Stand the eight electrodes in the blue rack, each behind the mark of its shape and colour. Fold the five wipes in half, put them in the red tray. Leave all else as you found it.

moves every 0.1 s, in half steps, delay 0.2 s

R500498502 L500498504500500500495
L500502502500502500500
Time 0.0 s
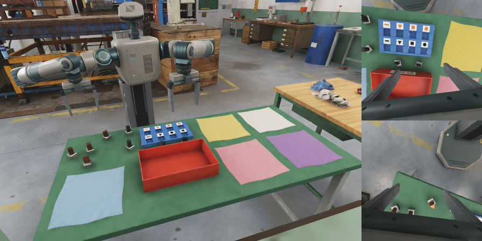C531 R367625490500600500586500551128e287579510 L504610469500600500586500551128e535555547

L500506500500506500486
L500516492500512500500
R500498504 L501528486500520500481
L501540478500528500500
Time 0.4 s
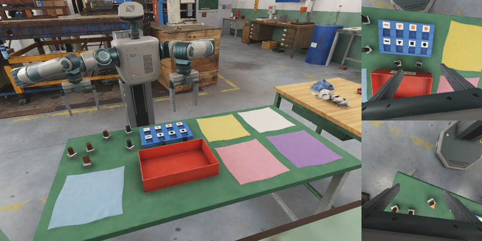C531 R367625489500600500586500551128e287579510 L504611468500600500587500550109e535555547

L501550474498534500480
L500556470498538500500
L498560470498540500484
L498564472500540500500
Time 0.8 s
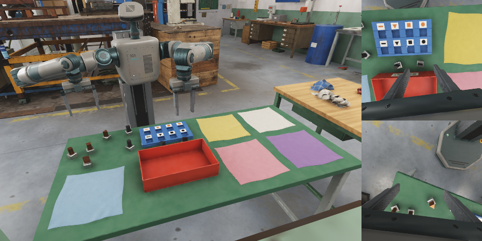C531 R367625490500600500586500551128e287579510 L504617465500600500593500536070e532559545

L499570474500536500500
L499572480498528500497
L499572488
L502560494e492532494
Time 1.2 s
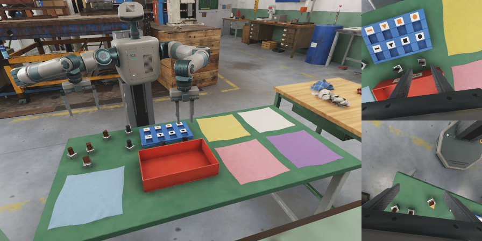C531 R367625490500600500586500551128e287579510 L504628460500600501599500516050e528565542

L502546500
L500526502
hold
hold
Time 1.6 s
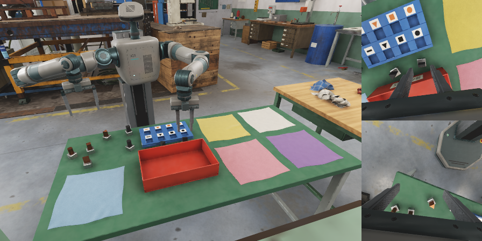C531 R367625490500600500586500551128e287579510 L504638458500600500599500511051e527571541

hold
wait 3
L500496506
hold
hold
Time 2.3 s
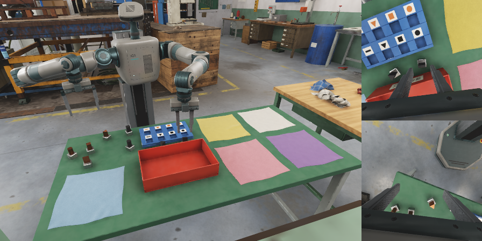C531 R367625490500600500586500551128e287579510 L504639458500600500599500511051e527571541

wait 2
L502504502
L502510502
L500526502
L500538502
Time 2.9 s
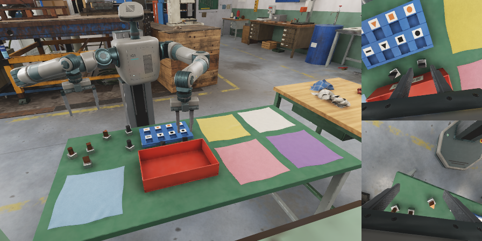C531 R367625490500600500586500551128e287579510 L504638458500600500599500511051e528571541

L500552502
L502558502500500498500
L502556502
L500550502
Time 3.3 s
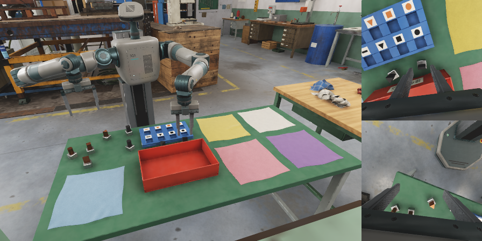C531 R367625490500600500586500551128e287579510 L504644458500600500599501511051e527575541

L500534502500502500500
L500524502
hold
hold
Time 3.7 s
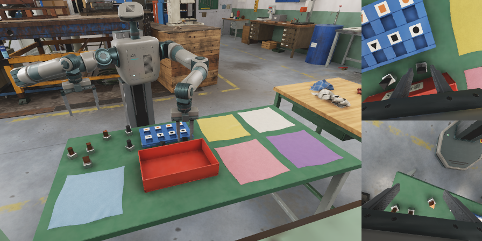C531 R367625490500600500586500551128e287579510 L504652458500600500599500511051e526580541

hold
L500498504500500500460
L500498504500500500460
L500498504500500500463
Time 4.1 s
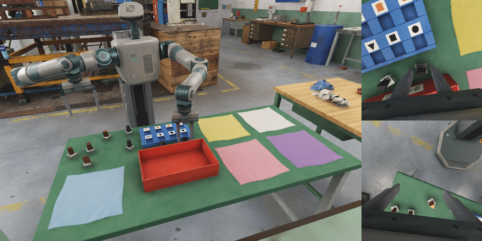C531 R367625490500600500586500551128e287579510 L504654458500600500600500510051e526581540

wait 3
L500488504
L500476504
L500452502e496468496
L498430502500498500500
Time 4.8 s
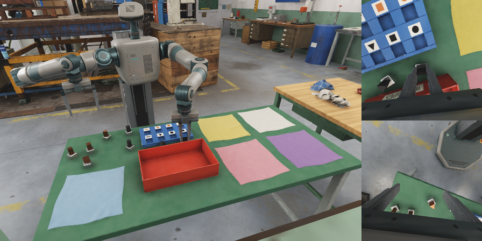C531 R367625490500600500586500551128e287579510 L504654458500600500600500510025e526581540

L490410505
L474404507500496500500
L445424511500494500500
L415452513500490500500
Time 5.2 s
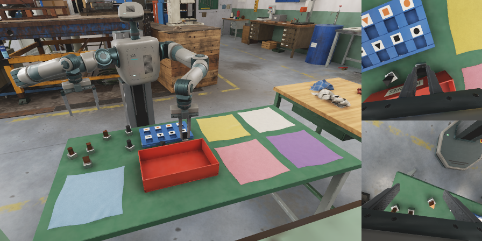C531 R367625490500600500586500551128e287580509 L504645458500600500599500511025e526575540

L393476516500488500500
L385486517500486502500
L381490517500486502500e449494477
L383492519500486502500
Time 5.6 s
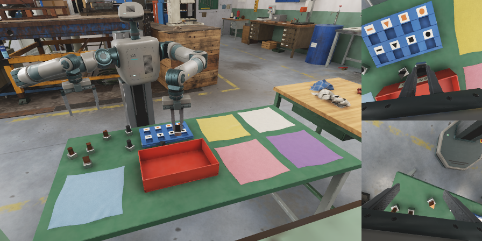C531 R367625490500600500586500551128e288580509 L493636459501600500599499515025e523570539

L381492519500486500500
L385496519500486500500
L391508516500488500500
L405526515500490502500
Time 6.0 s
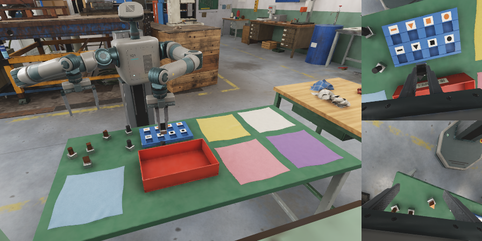C531 R367625490500600500586500551128e287579509 L474635461500600500597500523025e516569536

L435544512
L464554508
L486550505e488524497
L496538504e492520498
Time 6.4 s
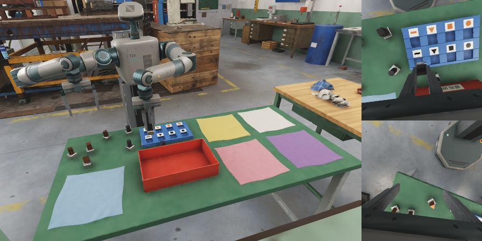C531 R367625490500600500586500551128e288579509 L458638463500600501596500529025e508571533

Re500502500 L500520502498500500500
hold
hold
hold
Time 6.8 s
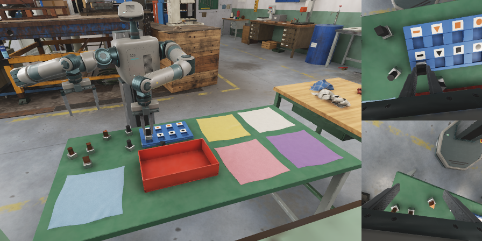C531 R367625490500600500586500551128e287579510 L456645464500600500596500529025e507575532

hold
L500500504
L500504504
L500508506
L500510504
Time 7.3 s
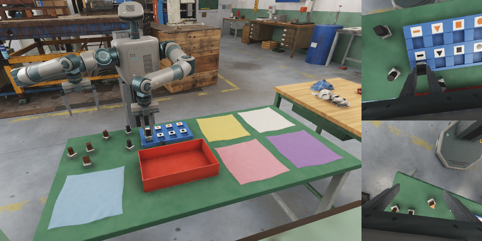C531 R367625490500600500586500551128e288579509 L456646463500600500596500529025e507576532

L500512504
L500510502
L500510504
L500510504
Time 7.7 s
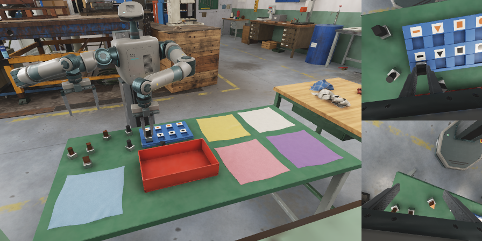C531 R367625490500600500586500551128e288580509 L456647464500600500596500529025e507577533

L500512504
L500512502
L502512502500500498500
L500510502
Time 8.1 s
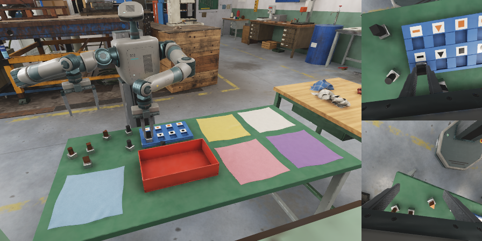C531 R367625490500600500586500551128e288580509 L456650464500600500596500529025e507578533

L500510504
L500512504
L500498504
hold
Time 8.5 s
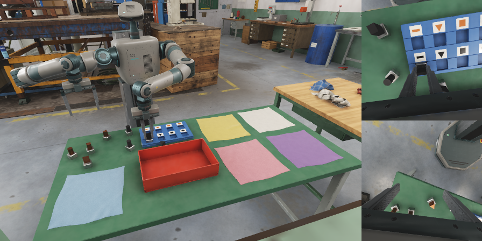C531 R367625490500600500586500551128e288579509 L456651464501600500596499529025e506579532

hold
hold
hold
hold
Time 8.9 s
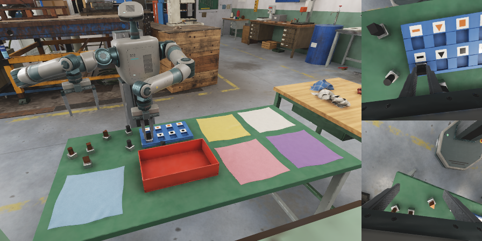C531 R367625489500600500586500551128e288580509 L456651464501600500596499529025e506579532

L502498502500500502521
L502496502
L502490502
L502478504
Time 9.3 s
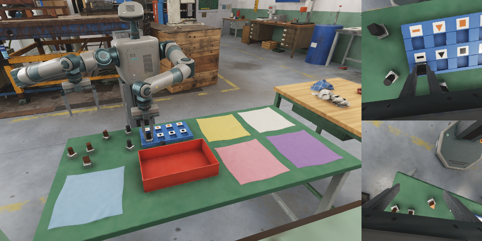C531 R367625490500600500586500551128e288580509 L456651464500600500596500529036e506579532

L500460504
L500446504
L500448502
L500456502
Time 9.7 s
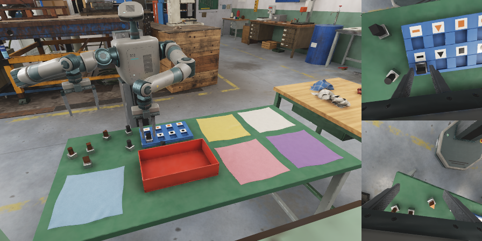C531 R367625490500600500586500551128e288580509 L456649464500600500596500529046e507578533

hold
hold
hold
hold
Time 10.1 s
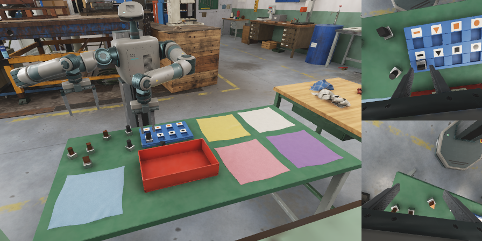C531 R367625490500600500586500551128e288580509 L456642464500600500596500529046e507574532

L506488500498498500500
L516478493498496500500
L535464480498490500500
L554458467500484500500
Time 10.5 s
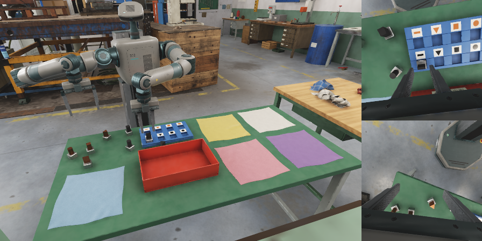C531 R367625490500600500586500551128e288580509 L456641463500600500596500529046e507574532

L577464450500476500500
L591480439500470500500
L589514439500472500500e463506490
L575546450498476498500e465520490
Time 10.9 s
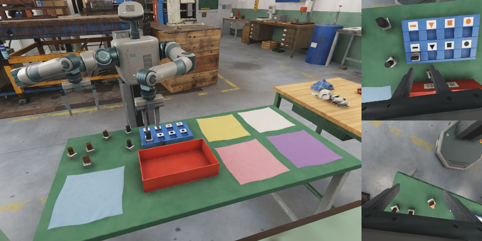C531 R367625490500600500586500551128e288580509 L465635458500600500593500538046e507571532

L548572469
L525580485498492498500
L510574495
L504562500
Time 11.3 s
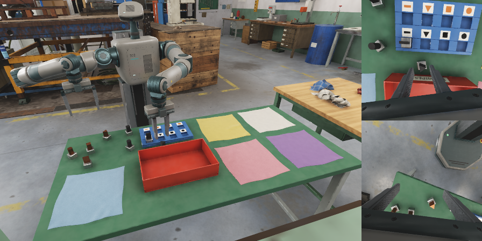C531 R367625490500600500586500551128e288579509 L476644449500600500587500549046e502575531

L500546504
L500530504
L500516504
hold
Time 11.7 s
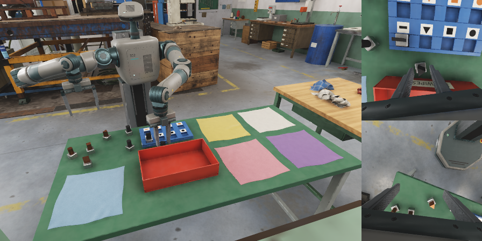C531 R367625490500600500586500551128e288579509 L477652449500600500587500550046e501579531

hold
hold
L500498504500500500460
L500498504500500500460
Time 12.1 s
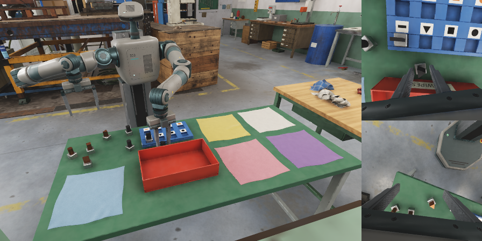C531 R367625490500600500586500551128e288579509 L477654449500600500587500550046e501581531

L500498504500500500474
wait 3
L500488504
L500476504
L500450506
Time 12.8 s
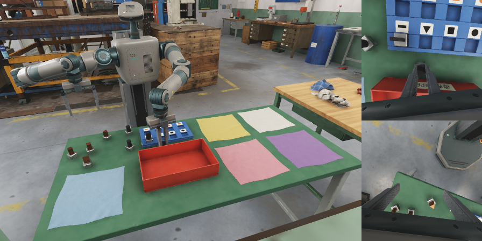C531 R367625490500600500586500551128e288580509 L477654449500600500587500550021e501581531

L501432512500502500500
L494430538500510500500e545460509
L488442569500522502500
L485462593500530500500
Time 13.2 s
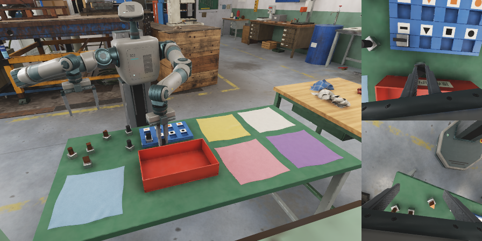C531 R367625490500600500586500551128e288580509 L477648449500600500587500549021e502578531

L486480601502532502500
L487500587502526502500
L490516565502520502500
L492524541
